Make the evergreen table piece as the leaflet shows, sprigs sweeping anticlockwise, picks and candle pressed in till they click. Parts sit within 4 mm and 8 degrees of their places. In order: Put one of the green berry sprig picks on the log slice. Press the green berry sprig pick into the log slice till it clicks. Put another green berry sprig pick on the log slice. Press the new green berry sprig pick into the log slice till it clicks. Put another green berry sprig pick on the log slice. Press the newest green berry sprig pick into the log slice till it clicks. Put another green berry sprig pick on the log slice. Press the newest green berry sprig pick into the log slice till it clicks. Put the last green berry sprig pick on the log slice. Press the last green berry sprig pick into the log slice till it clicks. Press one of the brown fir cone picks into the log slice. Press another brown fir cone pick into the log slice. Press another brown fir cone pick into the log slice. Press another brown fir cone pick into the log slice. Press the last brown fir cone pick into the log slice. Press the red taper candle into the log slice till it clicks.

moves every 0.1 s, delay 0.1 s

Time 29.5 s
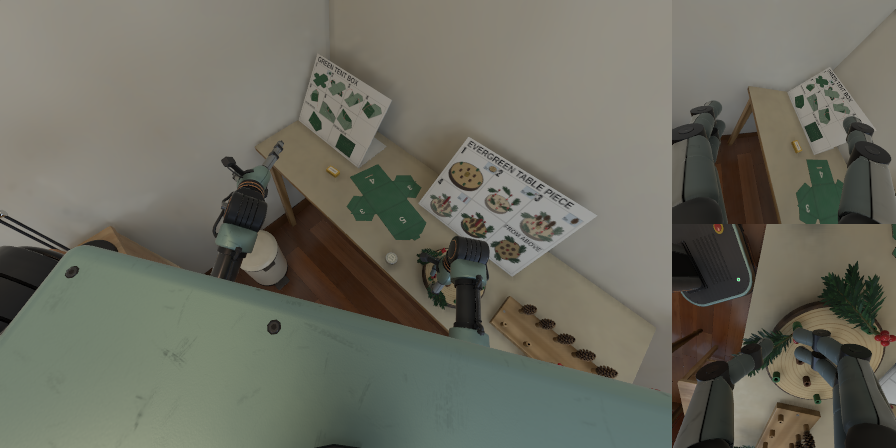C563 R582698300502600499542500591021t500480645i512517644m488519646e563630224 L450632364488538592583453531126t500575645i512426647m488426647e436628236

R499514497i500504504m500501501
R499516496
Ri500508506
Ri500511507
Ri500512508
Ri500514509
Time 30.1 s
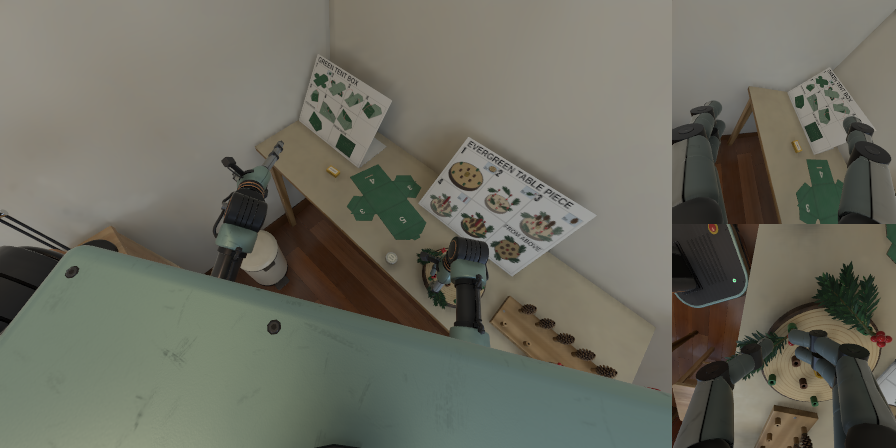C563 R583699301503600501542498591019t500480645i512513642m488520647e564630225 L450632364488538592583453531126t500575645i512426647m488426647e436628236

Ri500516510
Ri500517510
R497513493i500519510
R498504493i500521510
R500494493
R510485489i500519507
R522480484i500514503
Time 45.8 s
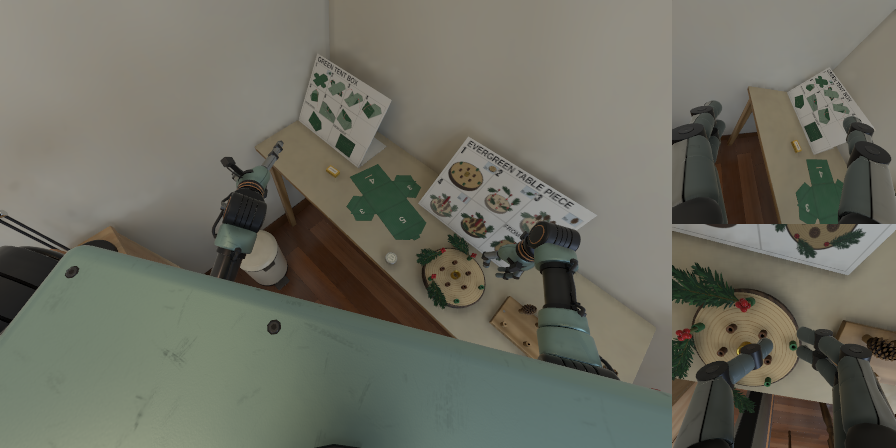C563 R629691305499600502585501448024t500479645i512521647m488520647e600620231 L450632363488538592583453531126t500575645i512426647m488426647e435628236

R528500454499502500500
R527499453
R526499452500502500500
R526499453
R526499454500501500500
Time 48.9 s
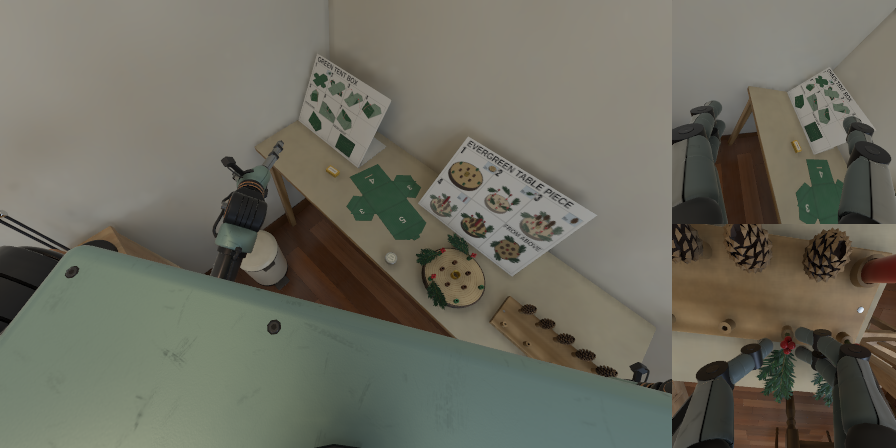C563 R676705226500600500580500440022t500480645i512519647m488519647e623595197 L450632364487538592583453531126t500575645i512426647m488426647e435628236

Rt500505500i500495500m500495500
Rt500505500i500495500m500495500
Rt500505500i500495500m500495500
Rt500505500i500499500m500495500
Rt500502499i500497499m500498499
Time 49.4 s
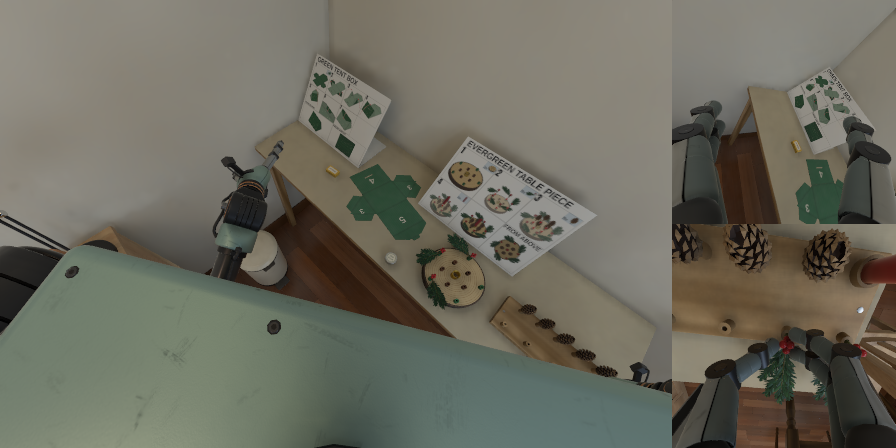C563 R676705226500600500580500440008t500487646i512513647m488512647e623595196 L450632364487538592583453531126t500575645i512426647m488426647e435628236

Rt500505497i500494497m500496497
Rt500507496i500492496m500494497
Ri500493497m500495498
Ri500493498
hold
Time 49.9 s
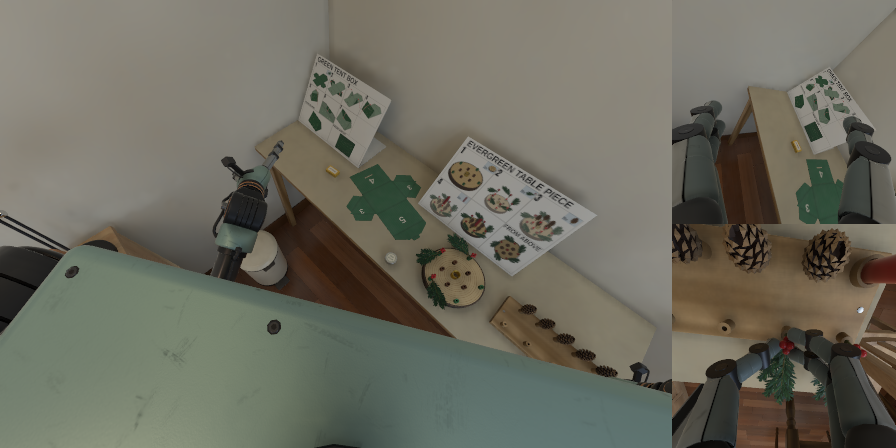C563 R676705226500600500580500440006t500488645i512512646m488511646e623595197 L450632364487538592583453531126t500575645i512426647m488426647e435628236

hold
R500497499500500502500
R500495500500500503500
R500494500500500503500
R500493500500500502500
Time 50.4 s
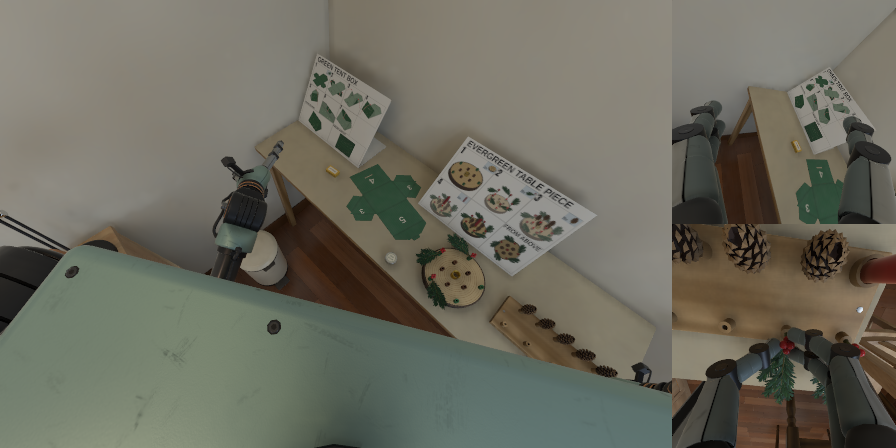C563 R676704226498600500580502440006t500488645i512512647m488511646e623595198 L450632364487538592583453531126t500575645i512426647m488426647e435628236

R499491499
R499489499
R499483500
R498477500
R494474503500499500500
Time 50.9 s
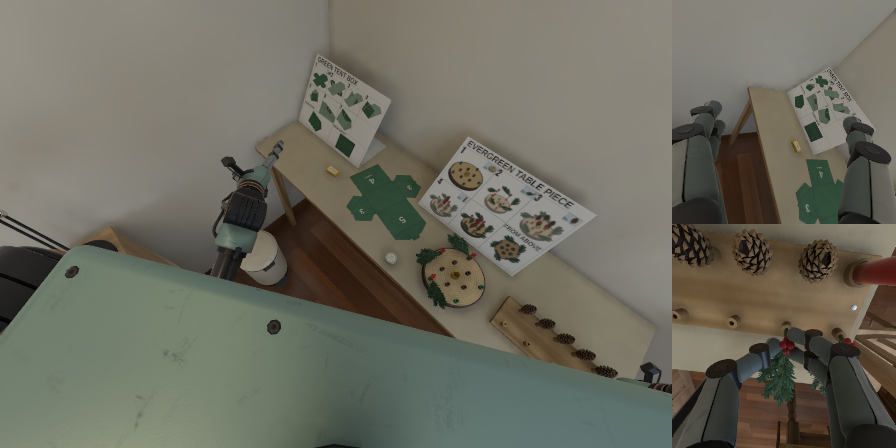C563 R677699226496600500580503440006t500488645i512512647m488511646e626590195 L450632364487538592583453531126t500575645i512426647m488426647e435628236

R488475508500496501500
R481482514500491501500
R475490518500486500500
R474496519500484500500
R475498519500482500500
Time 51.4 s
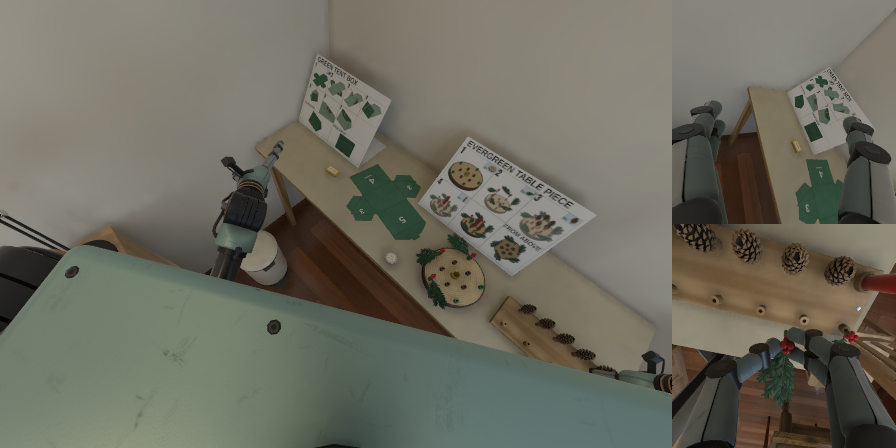C563 R669689232496600499587503451006t500488645i512512647m488511646e633572194 L450632364487538592583453531126t500575645i512426647m488426647e435628236

R476499518501481500500
R477499516501481501500
R478499515500482501500
R479499515500482500500
R479498515500481500500
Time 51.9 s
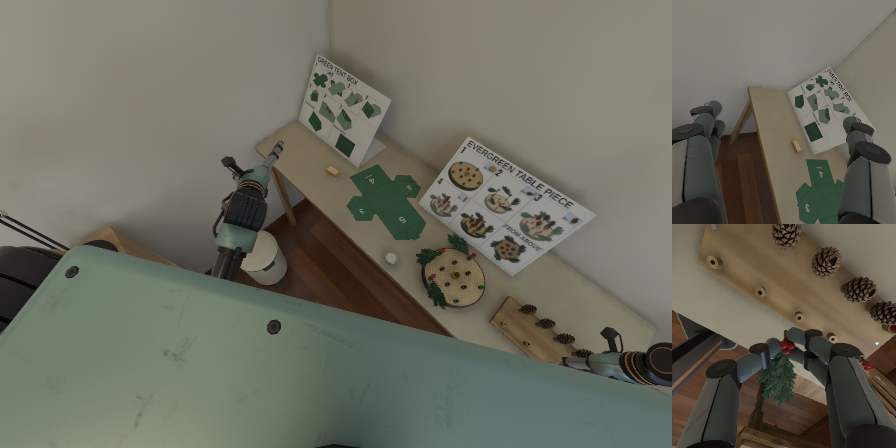C563 R657689241496600498599504484006t500488645i512512647m488511646e633574193 L450632364487538592583453531126t500575645i512426647m488426647e435628236

R480498515500481500500
R480499515500481500500
R480499514500482500500
R481499514500482500500
R481499514500482500500
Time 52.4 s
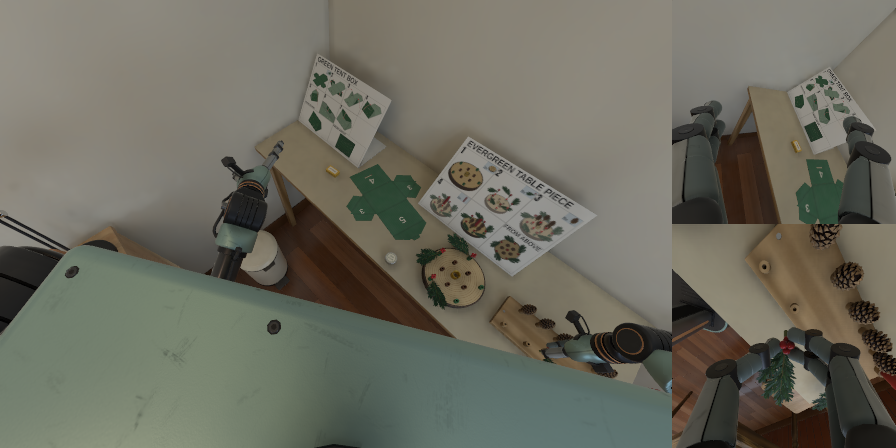C563 R646689250497600496598504519006t500488645i512512647m488511646e629581192 L450632364487538592583453531126t500575645i512426647m488426647e435628236

R481499513500482500500
R481499513501481500500
R482499513501481499500
R481499513500482499500
R480499514500482500500
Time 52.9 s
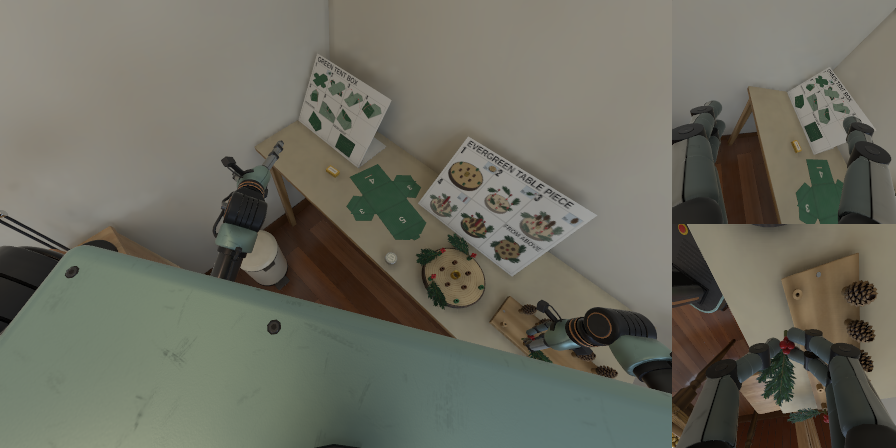C563 R637689257499600496585503552006t500488645i512512647m488511646e623591192 L450632364487538592583453531126t500575645i512426647m488426647e435628236

R480499514500481500500
R480499514500481500500
R481499514500482500500
R480498515500482500500
R479499515500481500500
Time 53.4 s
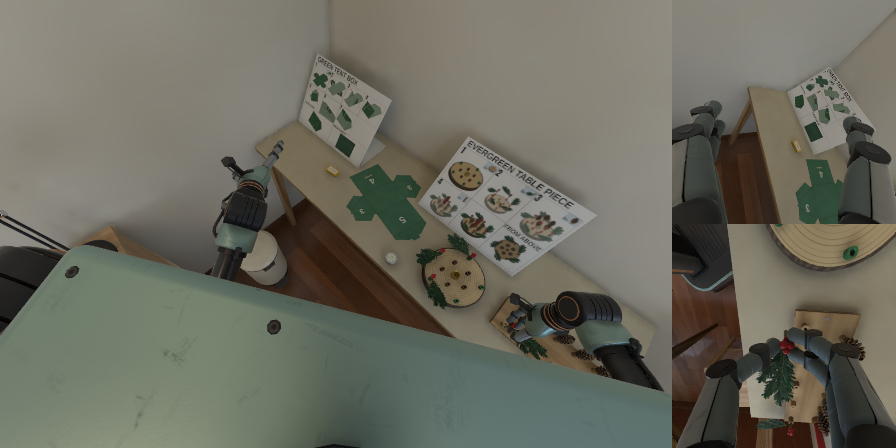C563 R626689265500600496562503578006t500488645i512512647m488511646e614603194 L450632364487538592583453531126t500575645i512426647m488426647e435628236

R478499515500481500500
R478499516500482500500
R477499517500482500500i500492497
R475499518500481499500
R474499518500482499500
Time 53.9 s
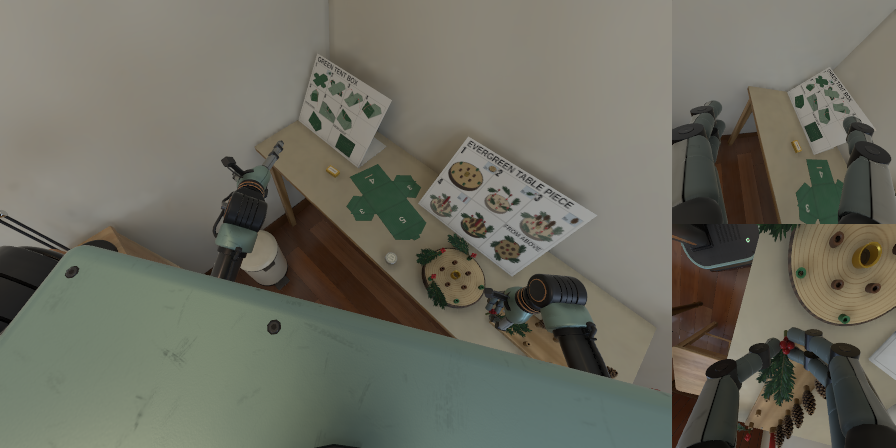C563 R615689274502600496531503595006t500488645i512512647m488511646e602615199 L450632364487538592583453531126t500575645i512426647m488426647e435628236

R474500519500484500500
R476505517500488500500
R482511513500494500500
R489516508
R495517503
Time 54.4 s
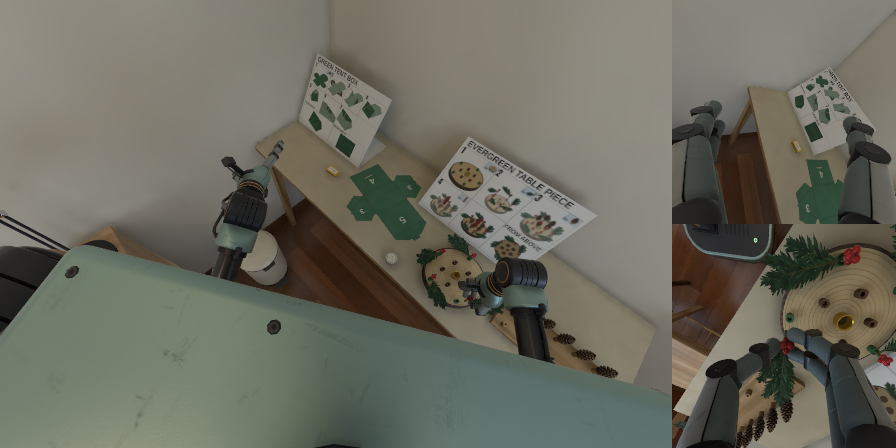C563 R603691284503600497506503600006t500488645i512511647m488511646e585625208 L450632364487538592583453531126t500575645i512426647m488426647e436628236

R498511500
hold
hold
hold
hold
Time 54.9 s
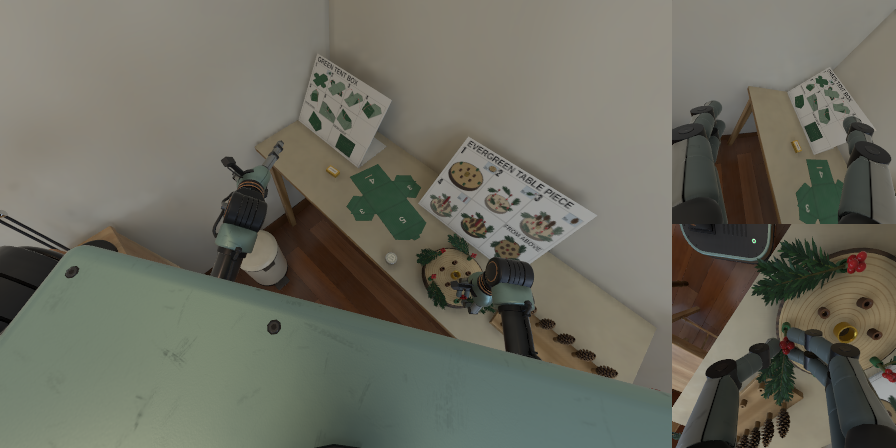C563 R601696285503600497506503600006t500488645i512511647m488511646e582626210 L450632364487538592583453531126t500575645i512426647m488426647e436628236

hold
hold
R501499499
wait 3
R499503499
R500506498
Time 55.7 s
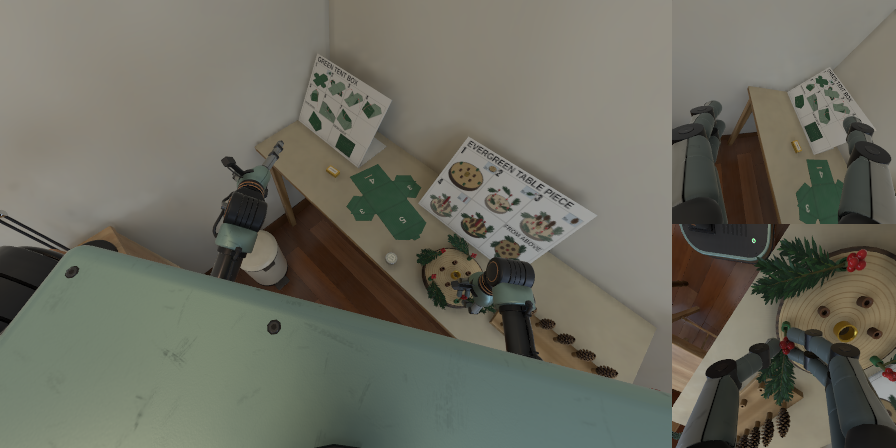C563 R602696285503600497506503600006t500488645i512511647m488511646e582626210 L450632364487538592583453531126t500575645i512426647m488426647e436628236

R500506498
R500505499
R499505499
R499505499
hold
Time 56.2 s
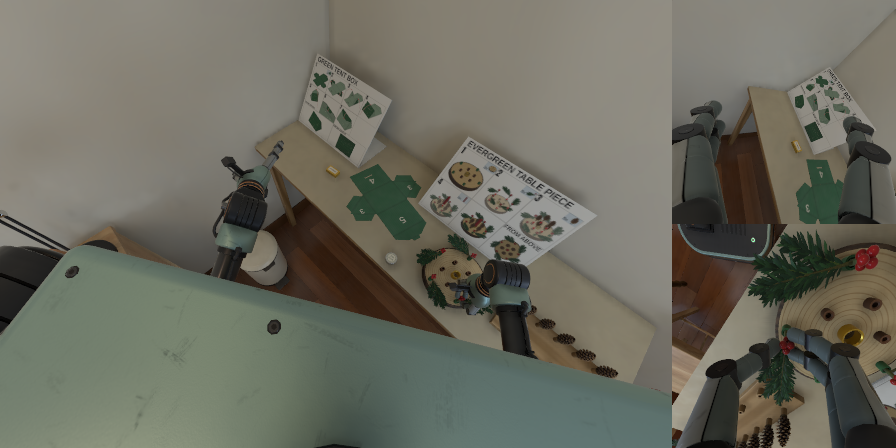C563 R601700285503600497506503600006t500488645i512512647m488511646e582627210 L450632364487538592583453531126t500575645i512426647m488426647e436628236

hold
hold
R500502499
R500505499
hold
Rt500505498i500494497m500497499
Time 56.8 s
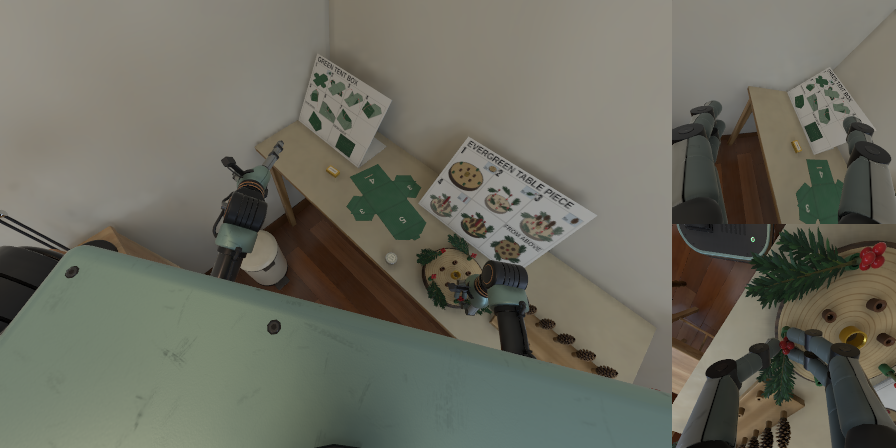C563 R602702285503600497506503600006t500488645i512511647m488511646e581627211 L450632364487538592583453531126t500575645i512426647m488426647e436628236

Rt500502500i500498500m500499500
Rt500499500i500501500m500501500
Rt500498500i500503500m500503500
Rt500497500i500504500m500504500
Rt500496500i500505500m500505500
Rt500494500i500507500m500507500
Ri500505500m500505500
Ri500503500
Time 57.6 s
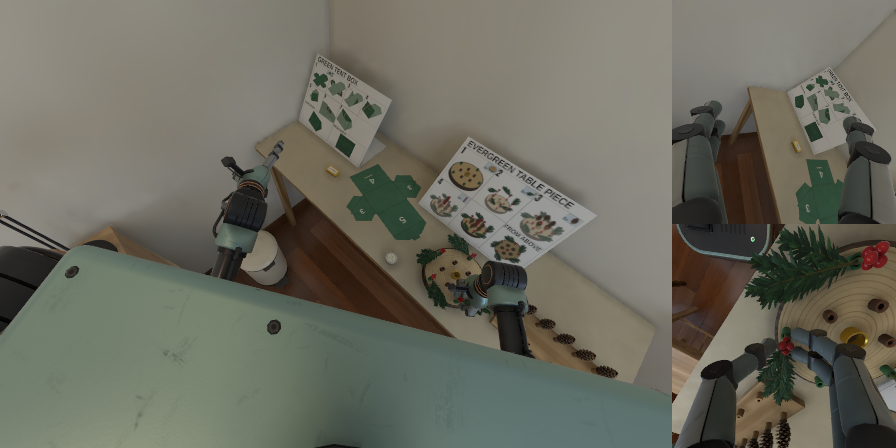C563 R602702285503600497506503600017t500483645i512517647m488516646e581627211 L450632364487538592583453531126t500575645i512426647m488426647e436628236

hold
R500498499
R499490498
R499483496
R499484490
R499489486
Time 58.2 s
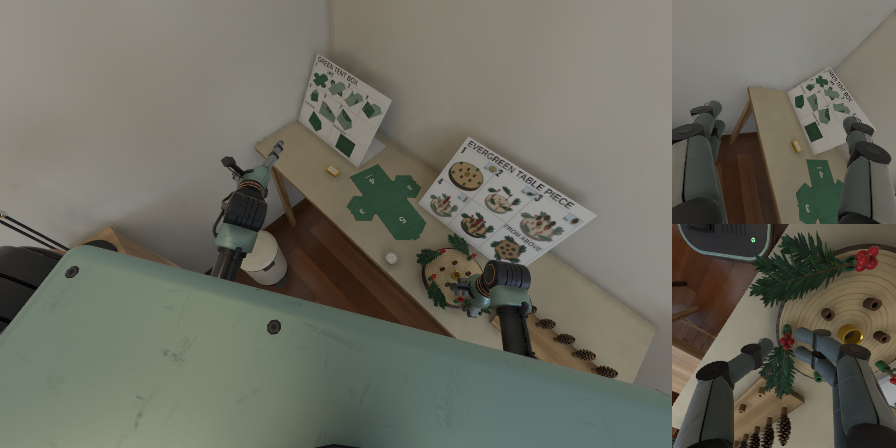C563 R601698284503600497506503600023t500480645i512520647m488519646e582626209 L450632364487538592583453531126t500575645i512426647m488426647e436628235

R500497489
R500503495
R500507499
R500508500
R500509499
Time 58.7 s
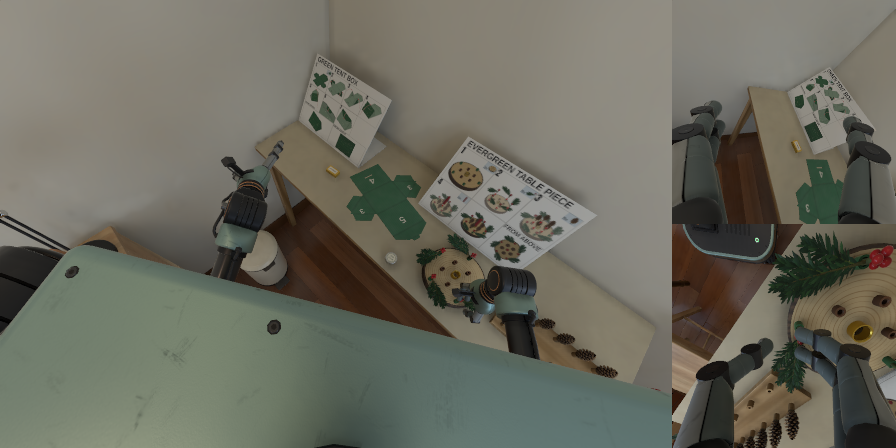C563 R601697281503600497506503600022t500480645i512519646m488519646e583625206 L450632364487538592583453531126t500575645i512426647m488426647e436628236

R500512498m500502501
R500515497i500504503
R499516496i500506504
R499515494i500509506
Ri500512508
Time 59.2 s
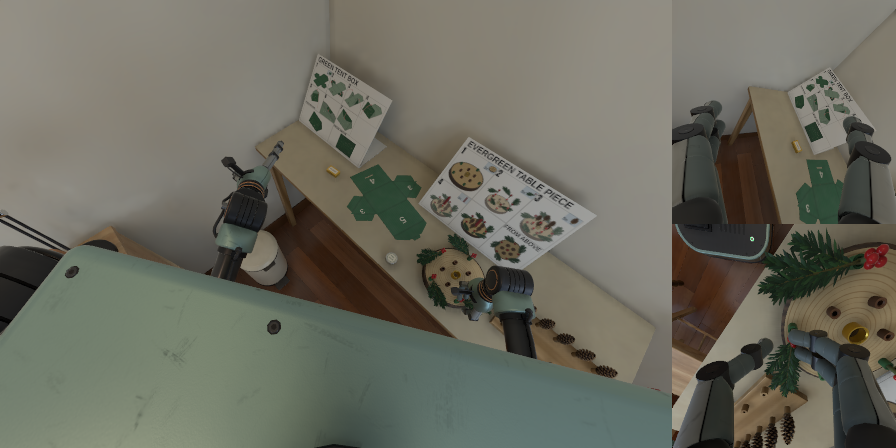C563 R602699283504600499506501600019t500480645i512512641m488519646e584626207 L450632364488538592583453531126t500575645i512426647m488426647e436628236

Ri500514510
Ri500516511
Ri500518511
Ri500521511
R499513492i500523511
R500504492
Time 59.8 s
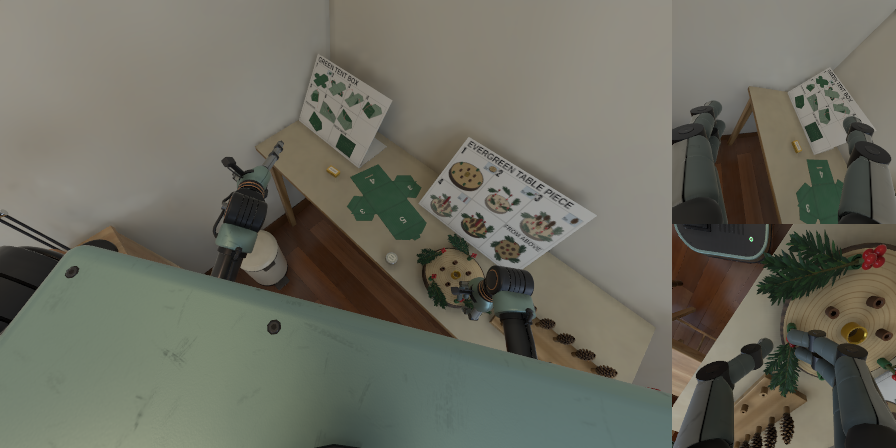C563 R603699283503600499506500600019t500480645i512512642m488520647e584626207 L450632364488538592583453531126t500575645i512426647m488426647e437628236

R502494493i500523510
R511484495i500521507
R523475498
R534474496i500495497
R543478494i500487495
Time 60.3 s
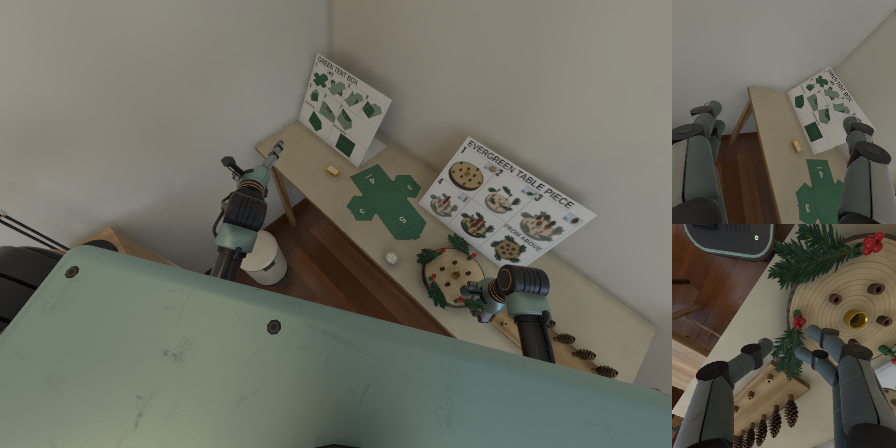C563 R607692280503600497506503600030t500480645i512534652m488520647e590623204 L450632364488538592583453531126t500575645i512426647m488426647e436628236

R547480493500500501500i500487495
R546481494501499501500i500492497
R547480494
R547480493501499500500
R547480494
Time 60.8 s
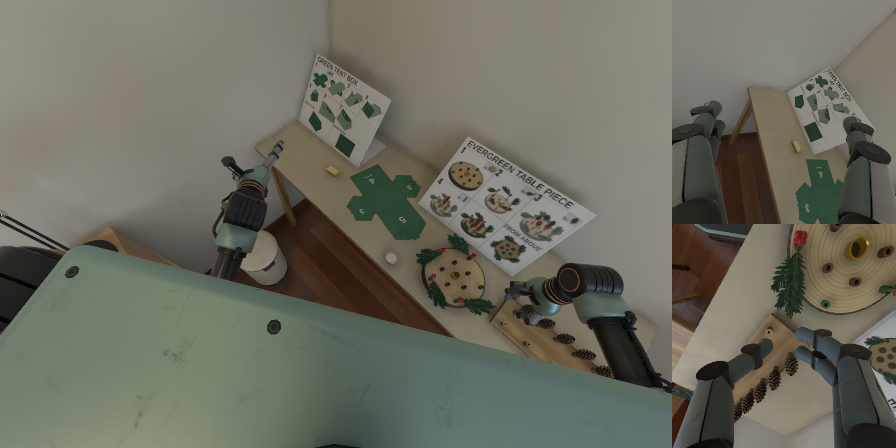C563 R631681277502600497505502600023t500480645i512520647m488520647e615606202 L450632364488538592583453531126t500575645i512426647m488426647e435628236

R547481494501499501500
R546481494
R546480494
R546480493501499500500
R547480493
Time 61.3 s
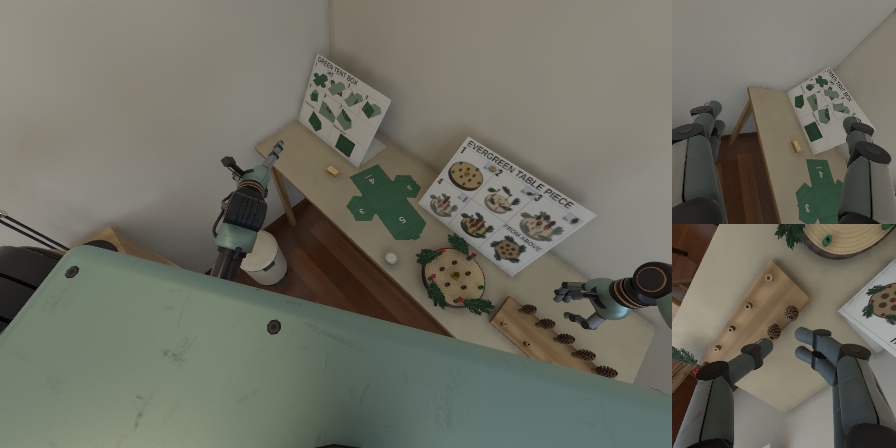C563 R657671275501600499504501600023t500480645i512520647m488520647e630588204 L450632364487538592583453531126t500575645i512426647m488426647e435628236

R545481494500499500500
R544481494500499500500
R541482495
R533485495
R523489496
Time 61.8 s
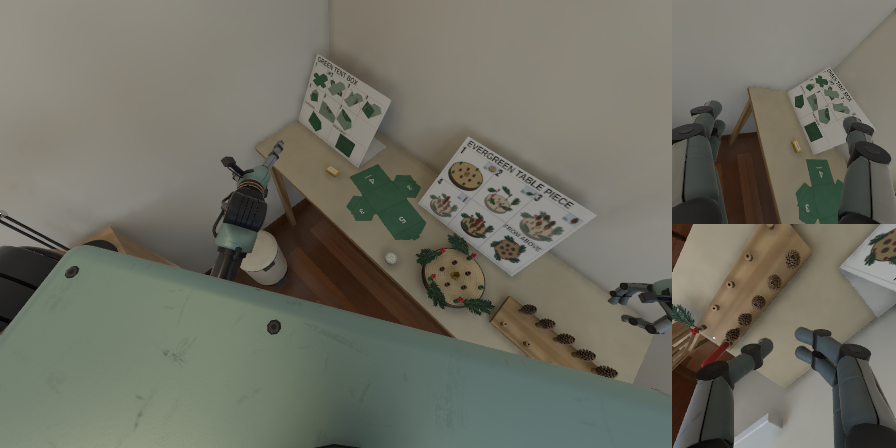C563 R683661272500600500502500600023t500480645i512520647m488520647e634584212 L450632364487538592583453531126t500575645i512426647m488426647e435628236

R512494497
R504497498
hold
hold
hold
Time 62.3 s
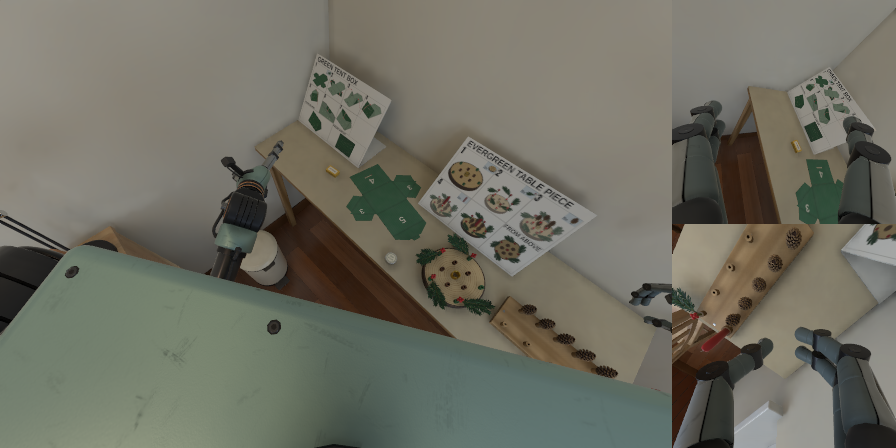C563 R690658271500600500502500600023t500480645i512520647m488520647e634584216 L450632364487538592583453531126t500575645i512426647m488426647e435628236

hold
hold
R498498500
R497498500
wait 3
B499500495
B495502482
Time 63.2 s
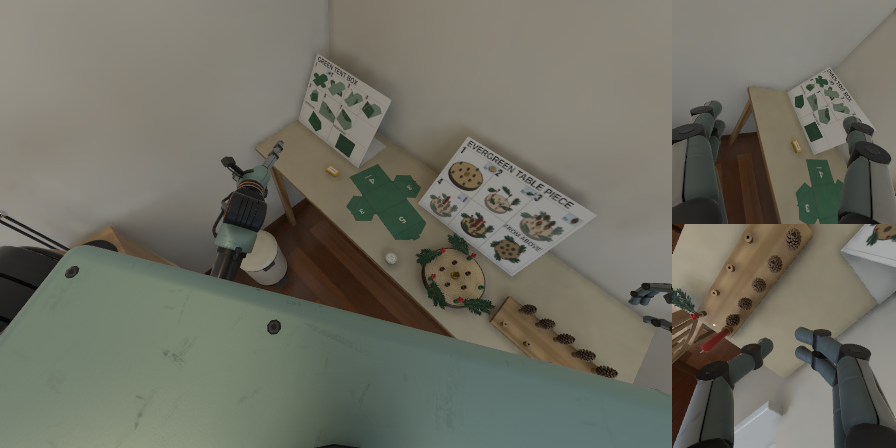C563 R690658271500600499502501600023t500480645i512520647m488520647e634584216 L450632364487538592583453531126t500575645i512426647m488426647e435628236

B491504465
R498498496501500500500 B487506450
B485507442
B484507440
B486506446
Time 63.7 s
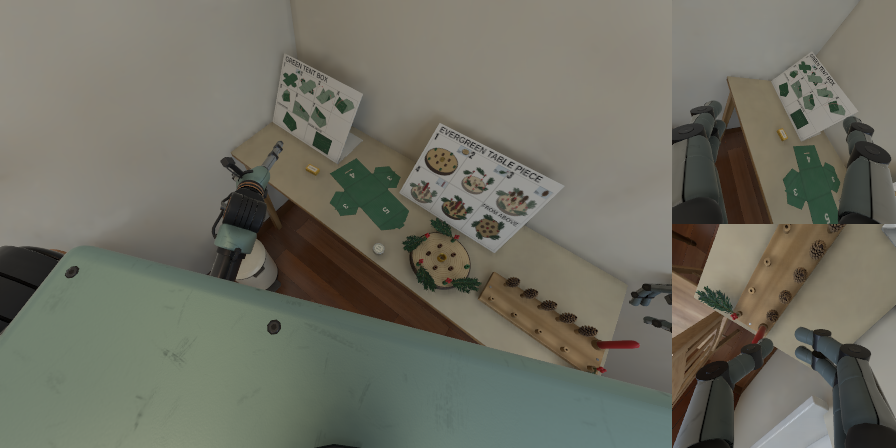C563 R690658270500600500502500600023t500480645i512520647m488520647e634584215 L450632363487538592583453531126t500575645i512426647m488426647e434628235

B489504459
B494502476
hold
hold
hold
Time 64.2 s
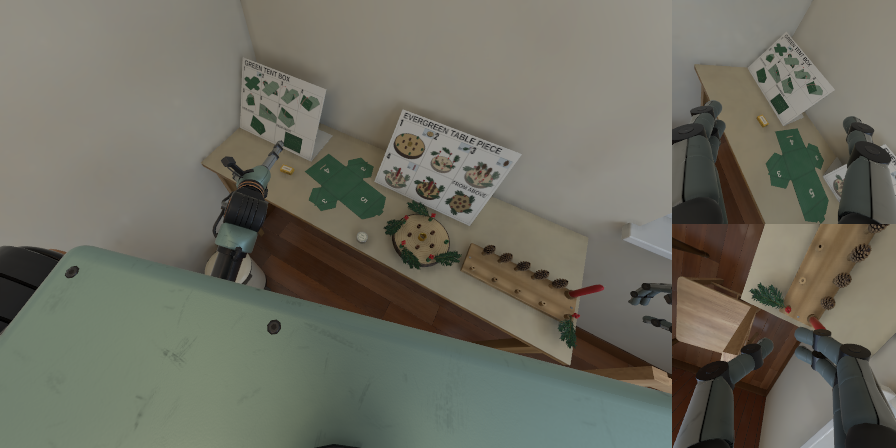C563 R690658271500600500502500600023t500480645i512520647m488520647e634584217 L450632364487538592583453531126t500575645i512426647m488426647e435628237

hold
hold
hold
hold
hold
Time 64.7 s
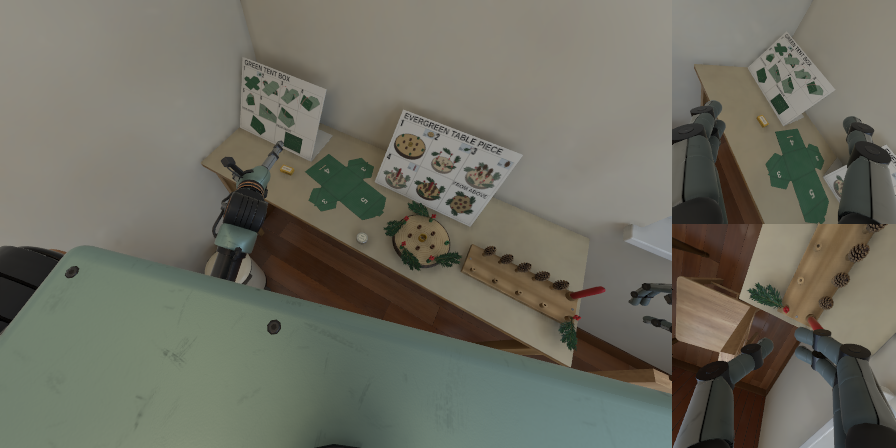C563 R690658271500600500502500600023t500480645i512520647m488520647e634584216 L450632364487538592583453531126t500575645i512426647m488426647e435628236

hold
R499500500 L499501500
R499504499e500506500 L499505499e501506500
R499510498e500512500 L498512498e500513500
R498517498e500519500 L498518498e500519500
